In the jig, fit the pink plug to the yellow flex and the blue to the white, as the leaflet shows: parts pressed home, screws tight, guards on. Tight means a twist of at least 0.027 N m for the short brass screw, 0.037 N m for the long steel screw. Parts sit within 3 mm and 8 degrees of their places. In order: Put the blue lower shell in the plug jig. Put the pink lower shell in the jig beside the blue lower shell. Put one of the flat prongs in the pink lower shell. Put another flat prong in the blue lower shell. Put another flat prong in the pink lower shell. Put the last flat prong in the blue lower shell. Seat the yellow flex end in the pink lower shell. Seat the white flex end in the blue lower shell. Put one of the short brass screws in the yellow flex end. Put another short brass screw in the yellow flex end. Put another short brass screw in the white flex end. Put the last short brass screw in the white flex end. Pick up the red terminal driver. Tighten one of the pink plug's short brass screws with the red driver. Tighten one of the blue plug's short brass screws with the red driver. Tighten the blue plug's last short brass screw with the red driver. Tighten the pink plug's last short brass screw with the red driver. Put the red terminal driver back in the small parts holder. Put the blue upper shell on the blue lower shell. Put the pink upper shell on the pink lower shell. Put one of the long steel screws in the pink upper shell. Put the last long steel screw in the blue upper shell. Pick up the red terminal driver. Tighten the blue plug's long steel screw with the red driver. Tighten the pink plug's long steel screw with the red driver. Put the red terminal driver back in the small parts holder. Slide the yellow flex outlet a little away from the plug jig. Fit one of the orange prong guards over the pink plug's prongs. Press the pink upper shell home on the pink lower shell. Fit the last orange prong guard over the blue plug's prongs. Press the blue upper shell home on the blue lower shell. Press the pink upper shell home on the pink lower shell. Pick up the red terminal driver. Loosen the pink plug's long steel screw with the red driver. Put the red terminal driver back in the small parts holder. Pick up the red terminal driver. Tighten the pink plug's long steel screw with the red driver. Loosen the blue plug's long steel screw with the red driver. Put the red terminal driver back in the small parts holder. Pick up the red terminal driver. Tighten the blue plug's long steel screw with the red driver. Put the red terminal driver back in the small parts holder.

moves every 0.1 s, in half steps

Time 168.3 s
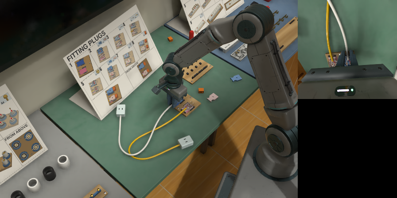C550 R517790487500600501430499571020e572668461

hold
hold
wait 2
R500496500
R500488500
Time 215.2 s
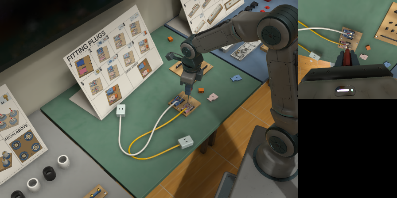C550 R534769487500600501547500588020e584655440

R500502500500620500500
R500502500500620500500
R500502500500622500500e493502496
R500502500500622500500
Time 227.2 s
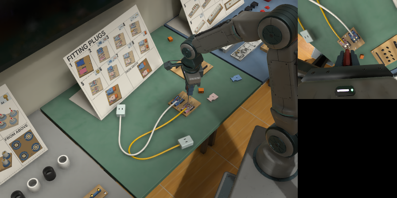C550 R534769487500600501493499600020e584655440

R499502502500628500500
R499502502500628500500
R500502500500628500500
R500502500502628501500
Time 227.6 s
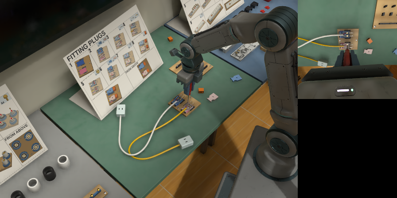C550 R533769487500600501573500568020e582655438

R500502500502628501500
R499502502500628500500
R499502502499628502500
R500502500500628500500
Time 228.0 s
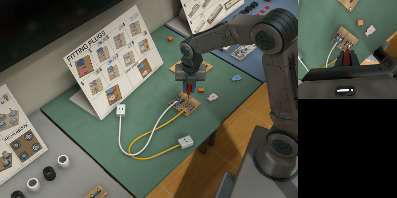C550 R533769487500600500599500485020e579655436

R500502500502628501500
R500502500502616501500
R502498501500568500500
R500494500500506500500
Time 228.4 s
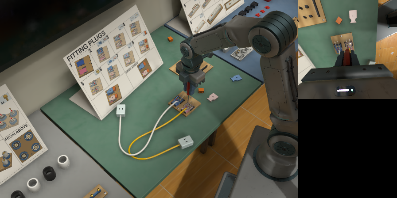C550 R533769487500600501562501422020e577655433

R500492500500442500500
R500494500500398500500
R499498502500378500500
R499500502500376500500
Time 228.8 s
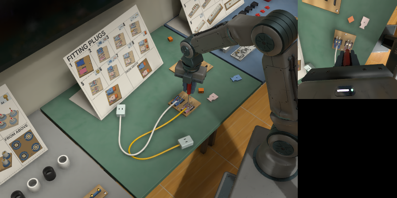C550 R533768487500600501595500470020e579655435

R500500500500374500500
R501500498498374499500
R500500500498374499500
R500500500500374500500
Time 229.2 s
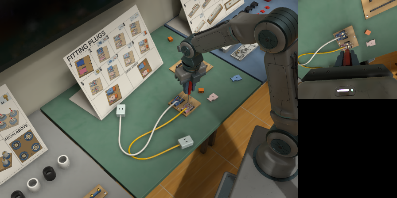C550 R533768487500600501589500546020e582655437

R500500500500374500500
R502500501500374500500
R500500500500374500500
R500500500500374500500
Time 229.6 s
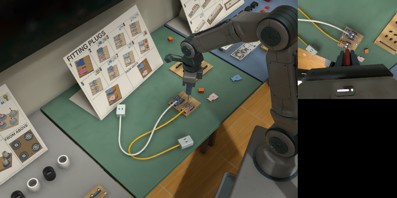C550 R534768487500600500520500598020e584655439

R500500500500374500500e515502518
R499502502500382500500
R501504503500424500500
R500504500500468500500
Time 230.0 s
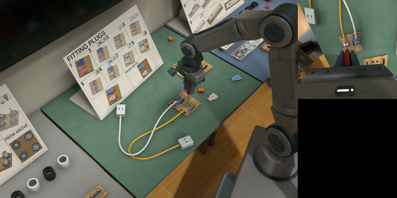C550 R534769487500600500440500580020e586655442

R499504496
R500502494500502500500
R499504496500510500500
R500504500500518500500
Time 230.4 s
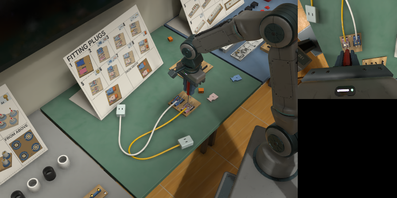C550 R533769486500600501436499577020e586655442

hold
R502502501500506500500
R500502500500502500500
hold
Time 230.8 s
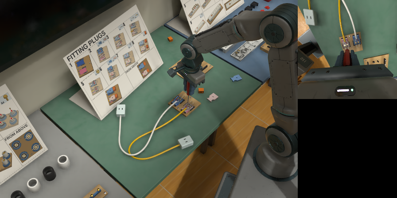C550 R533769486499600501442499581020e586655442

R500502500498508499500
R500502500500550500500
R500502500500596500500
R500502500500622500500
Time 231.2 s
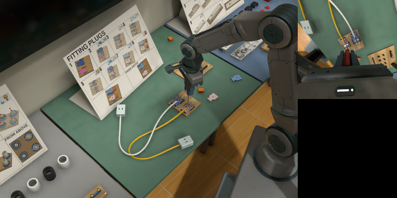C550 R533769487500600501471499596020e585655441

R500502500500626500500
R500502500500628500500
R500502500500628500500
R499502502500628500500
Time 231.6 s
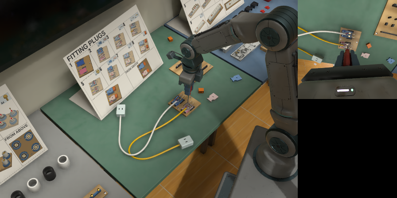C550 R533769487500600501557499582020e582655439

R500502500500628500500
R500502500500628500500
R500502500499626502500
R500502500499626502500
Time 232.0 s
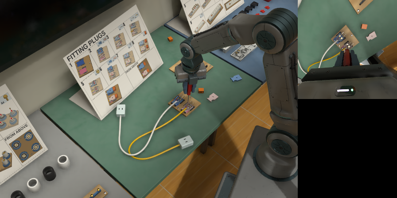C550 R533769487500600501600500507020e580655436

R500502500500628500500
R500502500500628500500
R500502500500618500500
R500498500
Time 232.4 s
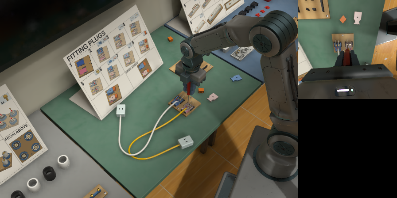C550 R534769487500600500569500428020e577655434

R500494500500506500500
R500492500500442500500
R500494500500400500500
R499498502500378500500
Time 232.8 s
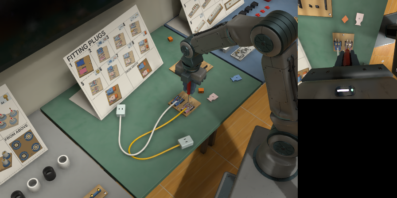C550 R534768487500600501586500450020e579655434

R500500500500374500500
R500500500500374500500
R501500498500374500500
R500500500498374499500
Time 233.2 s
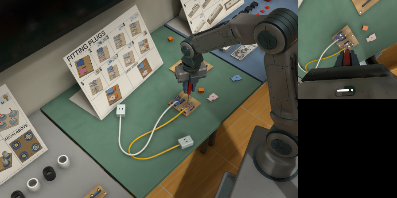C550 R533768487500600501593500536020e581655436

R500500500498374499500
R500500500500374500500
R500500500500374500500
R500498500500374500500
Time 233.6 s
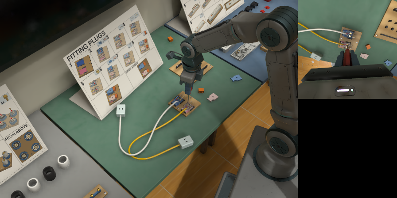C550 R534768487500600501530500595020e583655439

R499500502500374500500
R499502502500374500500
R500504500500382500500
R500504500500422500500
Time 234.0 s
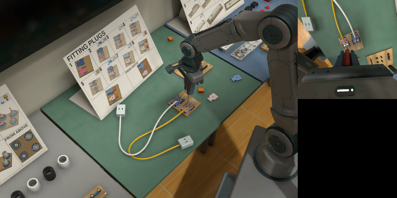C550 R533769487500600500446500584020e585655441

hold
R499502496500494500500
R500502494500502500500
R501504496500510500500
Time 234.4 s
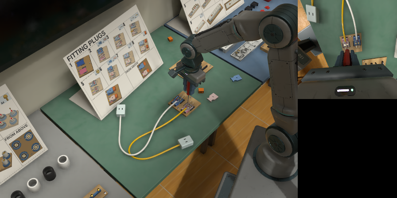C550 R533769486500600501435499576020e585655441

R500504500500516500500
R499504502498514499500
hold
hold
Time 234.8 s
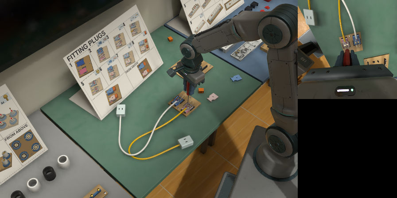C550 R533769487500600501442500581020e585655441

hold
R500502500500550500500
R500502500500600500500
R500502500502626501500
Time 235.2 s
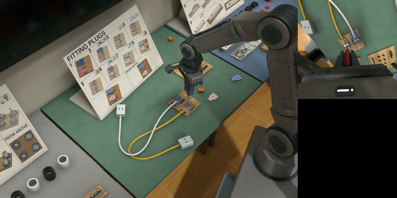C550 R533769487500600501471499596020e584655441

R500502500502626501500
R499502502499628502500
R499502502499628502500
R499502502500628500500
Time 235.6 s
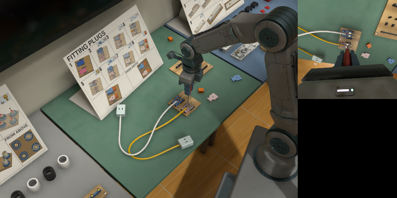C550 R533769487500600501557500582020e582655438

R500502500500628500500
R500502500500628500500
R500502500500628500500
R500502500500626500500
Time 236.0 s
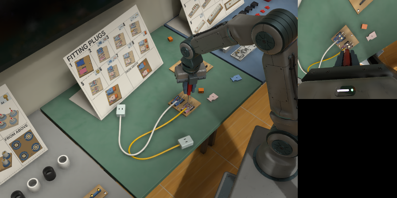C550 R533769487500600501600500507020e579655436

R500502500501626503500
R500502500502628501500
R500502500500620500500
R499502502500578500500
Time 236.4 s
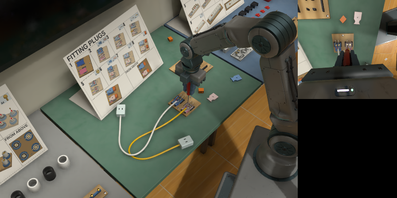C550 R533769487501600501569500428020e577655433

R502502501499532502500
hold
hold
R499502502500490500500
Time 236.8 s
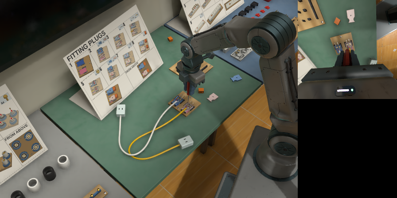C550 R534769487500600501559501419021e576655433

R499500502500480500500
R500494500500482500500
R500488500500484500500
R497488501500454500500
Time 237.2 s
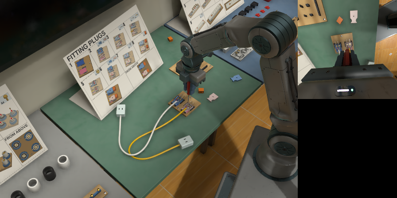C550 R534768487500600500568500426020e577655433

R494492504500414500500
R493494508500392500500
R491494510500388500500
R487496513500388500500
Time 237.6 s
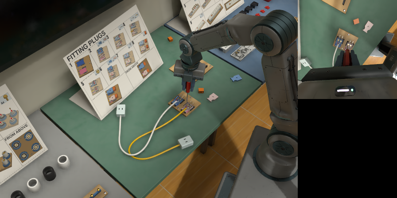C550 R532767488500600501597500476020e579655435

R485498514500388500500
R484498516500386500500
R482498515500386500500
R482500515500388500500
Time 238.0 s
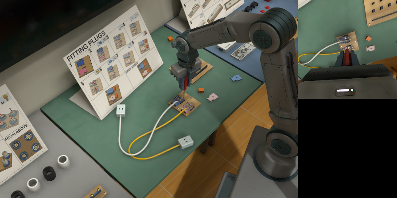C550 R529766491500600501579500561020e578656439

R482500515500388500500
R484500516500388500500
R485502514500386500500
R487504513500386500500
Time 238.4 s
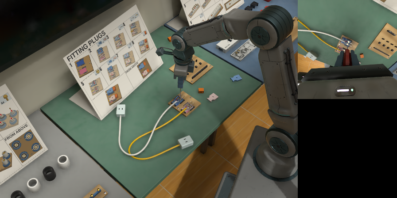C550 R526767494500600500511500599020e578658444

R490504511502388501500e509506530
R493504508502388501500e511506529
R496506505500394500500
R497504501500432500500
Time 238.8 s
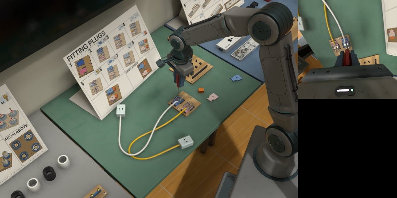C550 R524768496500600501437499578020e580659450

R498500499500472500500
hold
R500500500
hold
hold
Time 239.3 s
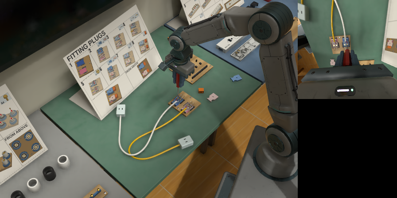C550 R524768496500600501428499570020e580659450

hold
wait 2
R499502502500496500500
R499504502500494500500
R501506503
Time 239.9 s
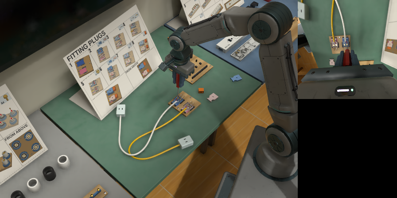C550 R524768496500600501426499568020e580660451

R502504501
R501502496
R502502494
R501504498
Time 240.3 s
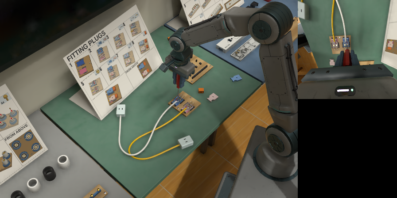C550 R524769496500600501426499568020e580659450

R499504504
R499502504498510499500
R500504500500518500500
hold
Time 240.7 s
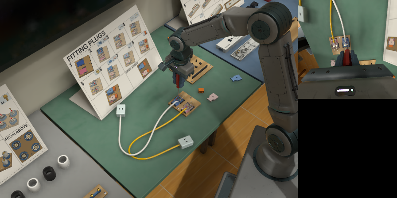C550 R524769496500600501432499573020e580660451

R500504500500506500500
R500504500
hold
R500504500500508500500
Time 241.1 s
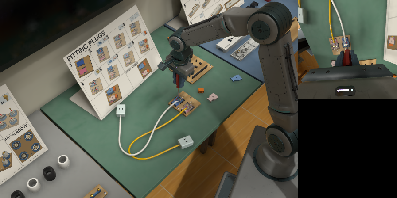C550 R524769496500600501433499574020e580660451

R500504500500546500500
R500504500500590500500
R500504500500614500500
R500504500500620500500
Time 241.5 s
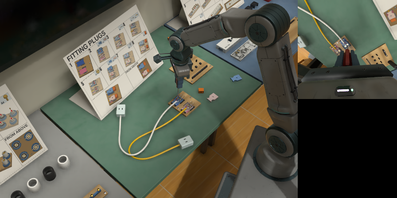C550 R524769496499600500488499599020e578659448

R500504500500622500500
R500504500500622500500
R500504500500622500500
R500504500500622500500
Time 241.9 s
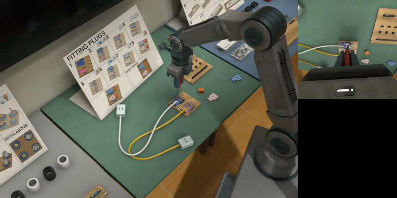C550 R524769496499600501567500574020e574659445

R500504500500622500500
R500504500500620500500
R500504500500620500500
R500504500500622500500
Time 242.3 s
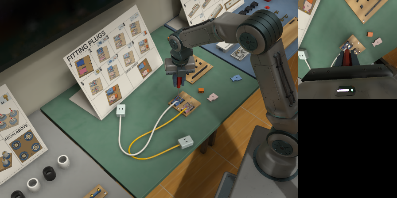C550 R524769496500600501600500510020e571660441

R500504500500622500500
R500504500500622500500
R500504500500620500500
R500502500500612500500
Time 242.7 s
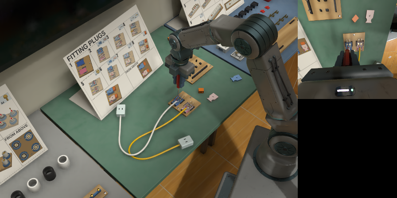C550 R524769496500600501565501424020e567660438

R500498500
R500494500500506500500
R500494500500442500500
R500496500500400500500
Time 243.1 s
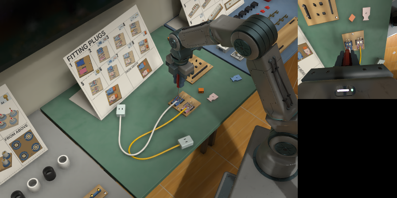C550 R524768496500600501572501430020e567660437

R498498499500380500500
R500498500500376500500
R500500500500374500500
R500500500500374500500
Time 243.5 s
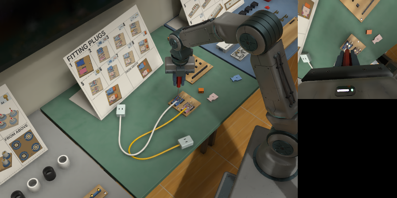C550 R524768496500600501600500500020e571659440

R500500500500374500500
R500498500500374500500
R500500500500374500500
R500500500500374500500
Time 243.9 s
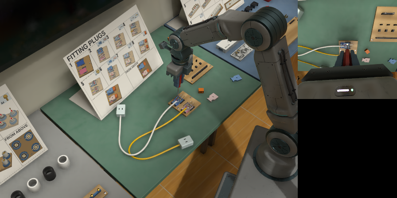C550 R524768496499600501562500578020e574659444

R500500500501374498500
R501500503501374498500
R499502502500374500500
R500502500500382500500
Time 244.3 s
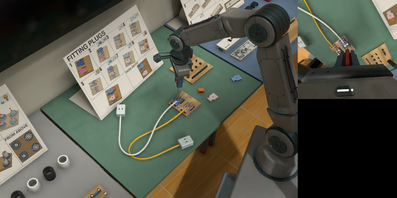C550 R524768496499600501468499595020e578659448

R500502500500422500500
R500504500
R499504497
R500502494
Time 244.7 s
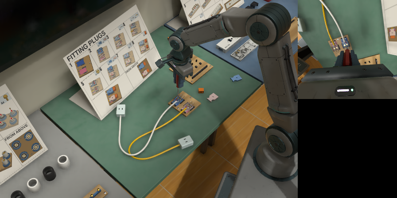C550 R524769496500600501446499584020e579659449

R499504496500510500500
R500506500498518499500
R501504503498514499500
hold
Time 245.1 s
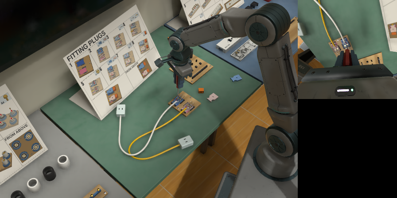C550 R524769496500600500453499589020e578659449

R500504500500502500500
hold
hold
R500504500500550500500
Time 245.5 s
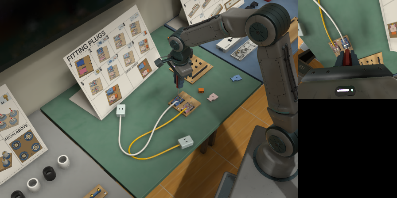C550 R524769496500600501456499590020e578659449

R500502500500600500500
R500504500500624500500
R500504500500626500500
R500504500500628500500
